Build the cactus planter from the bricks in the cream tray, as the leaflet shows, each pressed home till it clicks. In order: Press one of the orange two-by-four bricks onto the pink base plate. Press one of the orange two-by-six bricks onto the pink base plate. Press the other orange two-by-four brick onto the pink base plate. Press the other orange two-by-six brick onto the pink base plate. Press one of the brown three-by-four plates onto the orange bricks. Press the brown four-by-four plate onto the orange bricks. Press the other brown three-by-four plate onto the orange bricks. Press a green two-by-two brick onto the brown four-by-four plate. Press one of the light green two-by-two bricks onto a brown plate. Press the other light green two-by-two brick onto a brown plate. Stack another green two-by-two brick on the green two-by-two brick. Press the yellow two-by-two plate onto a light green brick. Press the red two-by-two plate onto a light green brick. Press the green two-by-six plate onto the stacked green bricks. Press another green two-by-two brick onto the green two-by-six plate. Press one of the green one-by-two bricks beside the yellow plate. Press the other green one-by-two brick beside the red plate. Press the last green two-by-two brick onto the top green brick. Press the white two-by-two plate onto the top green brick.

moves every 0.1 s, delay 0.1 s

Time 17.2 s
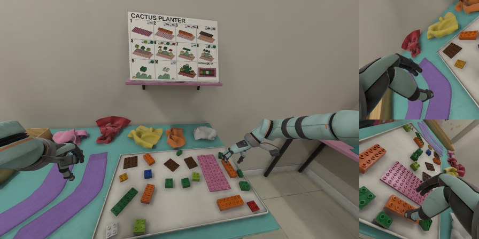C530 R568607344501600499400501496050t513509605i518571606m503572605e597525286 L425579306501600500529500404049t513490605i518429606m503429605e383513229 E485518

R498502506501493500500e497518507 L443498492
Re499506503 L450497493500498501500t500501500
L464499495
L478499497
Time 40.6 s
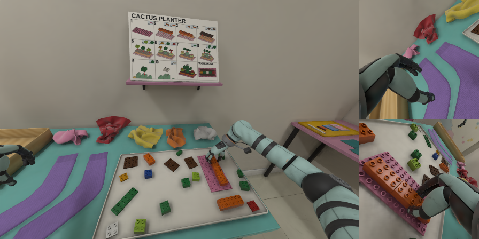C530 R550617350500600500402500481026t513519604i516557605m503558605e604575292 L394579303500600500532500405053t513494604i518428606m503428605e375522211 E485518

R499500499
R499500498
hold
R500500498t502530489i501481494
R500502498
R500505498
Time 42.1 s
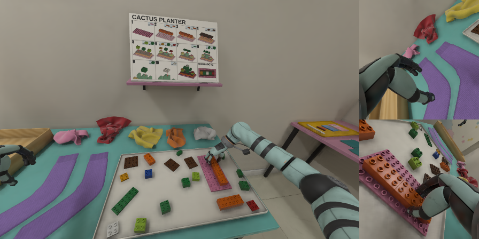C530 R550619351500600501402500481025t512518604i519556605m503556604e604576293 L394579304500600500532500405053t513494604i518428606m503428605e376522213 E485518

R500496499t500499500i500501500m500501500
R500493499t500499500i500502500m500502500
R499485499t500499500i500502500m500502500
R495478499500502500500t500498500i500503500m500503500
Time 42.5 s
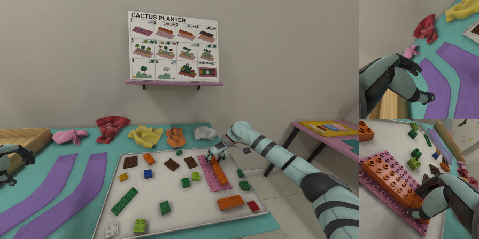C530 R550617350500600500402500481030t513516605i519558605m503558604e604575292 L394579303500600500532500405053t513494604i518428606m503428605e375522211 E485518

R481478499500507500500t500493499i500508500m500509500
R467482501500512500500t500489500i500514501m500514501
R453488503500518500500t500486500i499518501m500518501
R443495503500522501500t500485500i499517500m500517500
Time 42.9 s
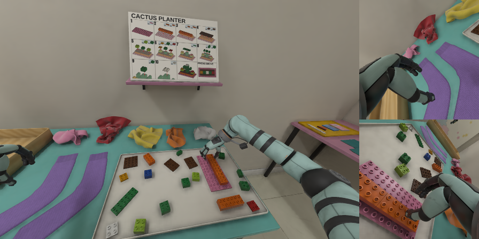C530 R542609351501600500400501491043t513510604i519566605m503566605e602572294 L394579303500600500532500405053t513494604i518428606m503428605e375522211 E485518

R439498503501523501500m500511500
R439498503501523501500t500494500
R438498503501523501500
R438499503501523500500
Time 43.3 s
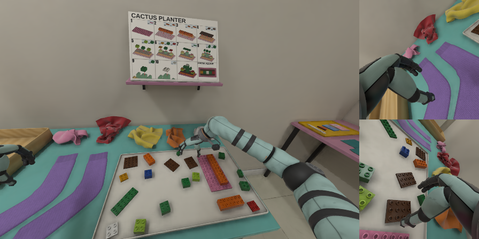C530 R516608353501600499403501524074t513496604i518582605m503582605e592573300 L394579303500600500532500405053t513494604i518428606m503428605e375522211 E485518

R438499503501524500500
R439498503501524501500
R441498503501523501500
R446498503502520501500
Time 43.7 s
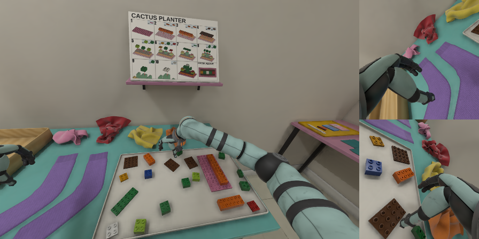C530 R490608355501600499418501557075t512495605i518582605m503583605e573572307 L394579303500600500532500405053t513494604i518428606m503428605e376522211 E485518

R460499502502515500500
R476499500501510500500
R490499499501505501500
hold
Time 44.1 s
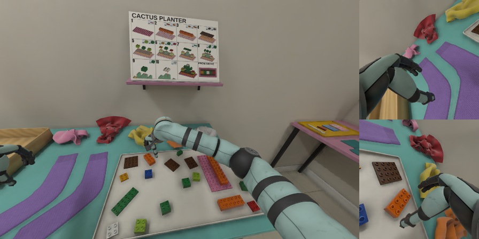C530 R472608356501600499433501574075t513495605i518582605m503583605e555570309 L394579303500600500532500405053t513494604i518428606m503428605e376522211 E485518

R501499500
hold
hold
hold
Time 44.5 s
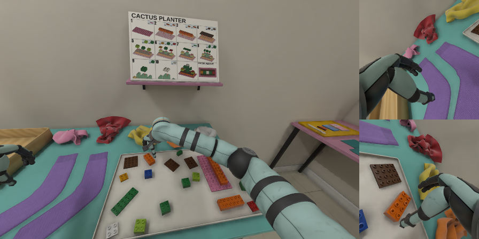C530 R470608357500600500434500575075t513495605i518582605m503583605e554570309 L394579303500600500532500405053t513494604i518428606m503428605e376522211 E485518

hold
R503498499
hold
hold
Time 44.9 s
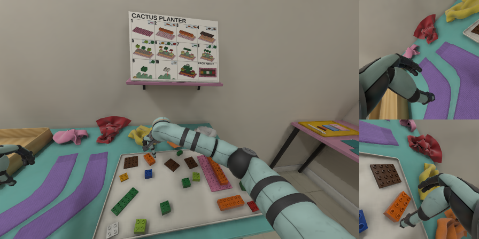C530 R471608357500600500434500575075t513495605i518582605m503583605e554570309 L394579303500600500532500405053t513494604i518428606m503428605e376522211 E485518

hold
R499506494500501500500
R498514489
R499518491
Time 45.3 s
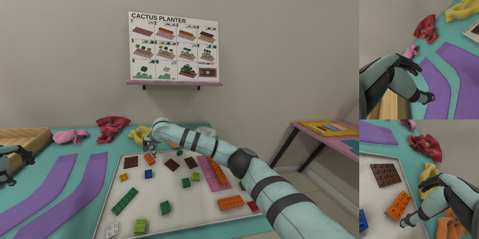C530 R470609356500600500434500575075t513495605i518582605m503583605e554571309 L394579303500600500532500405053t513494604i518428606m503428605e376522211 E485518

R501518496
R502514499
R501510499
hold
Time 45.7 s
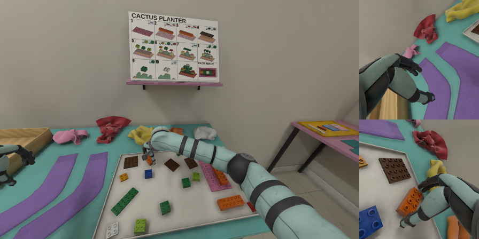C530 R470617354500600500434500576075t513495605i518582605m503583605e554575308 L394579303500600500532500405053t513494604i518428606m503428605e376522211 E485518

hold
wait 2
Rt500502500i500497500m500498500
Rt500505500i500495500m500495500
Ri500495500
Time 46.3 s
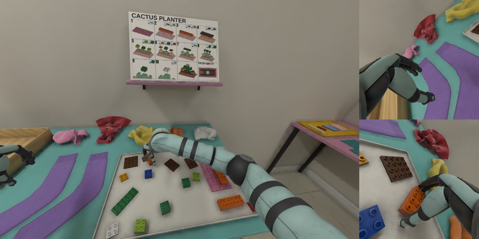C530 R470619354500600500434500575072t513496605i518581605m503582605e554576307 L394579303500600500532500405053t513494604i518428606m503428605e376522211 E485518

Rt500504500i500495500m500495500
Rt500504500i500495500m500495500
Rt500504500i500495500m500495500
Rt500499500i501500500m500495500
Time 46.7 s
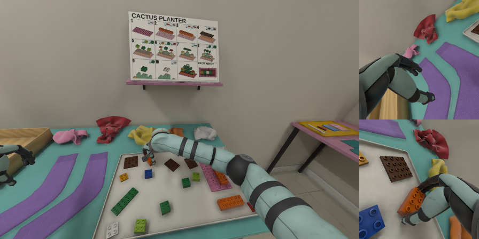C530 R470619354500600500434500575062t513501605i518575605m503576605e554576307 L394579303500600500532500405053t513494604i518428606m503428605e376522211 E485518

Rt500505500i500497500m500499499
Rt501518500i500489500m500496499
Rt501531497i499481499m500492499
Rt502533496i499479498m500489499
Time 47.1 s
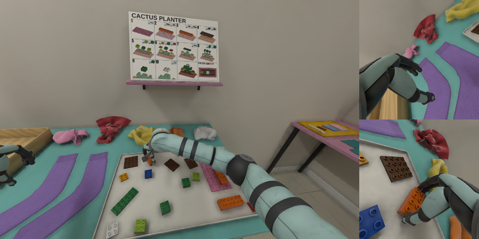C530 R470619354500600500434500575059t513503605i518574605m503575605e554576307 L394579303500600500532500405053t513494604i518428606m503428605e376522211 E485518

Rt502533495i499478497m500488499
hold
R501497499
R502495499
R503493499
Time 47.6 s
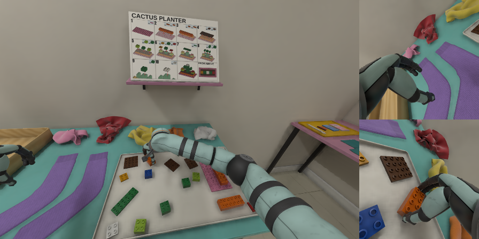C530 R470618354500600500434500575058t513503605i517573605m503574605e554576307 L394579303500600500532500405053t513494604i518428606m503428605e376522211 E485518

R506492499500501500500
R518490499500504500500
R531487499500506500500
R544485499500509500500
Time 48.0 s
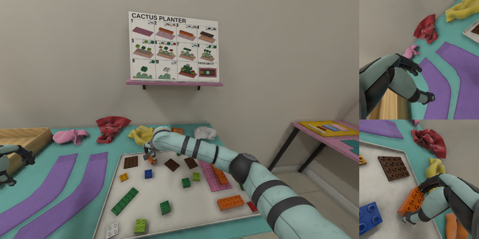C530 R474615354500600500437500577058t513503605i517573605m503574605e558575308 L394579303500600500532500405053t513494604i518428606m503428605e376522211 E485518

R553486499499511500500
R556490499499512500500
R558494499499512499500
R558497499499512499500
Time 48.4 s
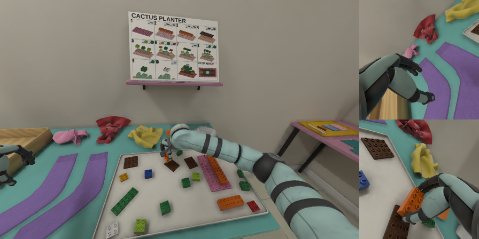C530 R494610353500600500449499586058t513503605i517573605m503574605e576572306 L394579303500600500532500405053t513494604i518428606m503428605e376522211 E485518

R557498499499512500500e542490486
R557499500500512500500
R556499500500512499500
R555499499499512499500
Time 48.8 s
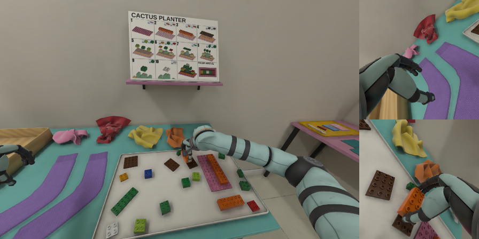C530 R519610353500600500465499594058t513503605i517573605m503574605e595568300 L394579303500600500532500405053t513494604i518428606m503428605e375522211 E485518

R551499499499511500500
R537499499500508500500
R523499499500505499500
R511499499
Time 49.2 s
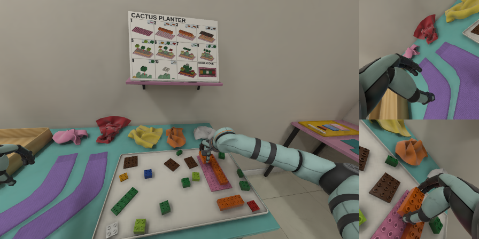C530 R539610353499600500480500598058t513503605i517573605m503574605e608564291 L394578303500600500532500405053t513494604i518428606m503428605e375522211 E485518

Rt501533494
R501498499
hold
R500498499
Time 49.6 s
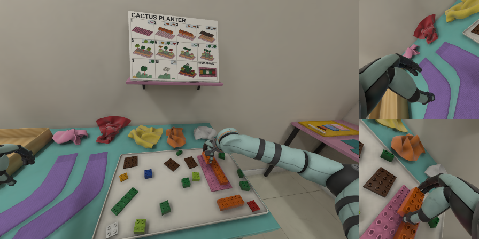C530 R542610353500600500482500598058t512503605i517573605m503574605e610563290 L394579303500600500532500405053t513494604i518428606m503428605e375522211 E485518

R498500500500500501500
R497502500
R498505500500500501500
R499508499
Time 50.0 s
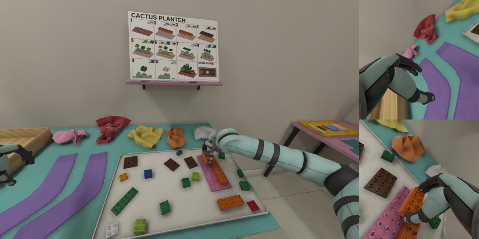C530 R541611353499600500482500598058t512503604i517573605m503574605e609563290 L394579303500600500532500405053t513494604i518428606m503428605e375522211 E485518

R500509499
R500508499
R501505499
R503502499
